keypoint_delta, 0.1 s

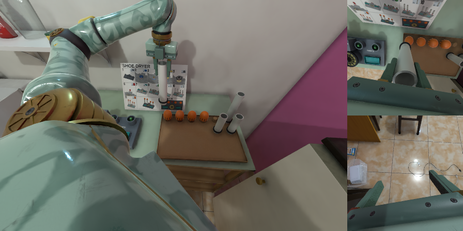R 94 874 -595, -4 81 -59, -97 -16 -16, 110. L -47 267 480, -5 100 2, 98 5 -18, 40. Base. Head 50 49. Camera 1390, 0 75 66, 100 0 0

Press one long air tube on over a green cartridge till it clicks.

R500500500 L444497501489501502508501492 B500500500
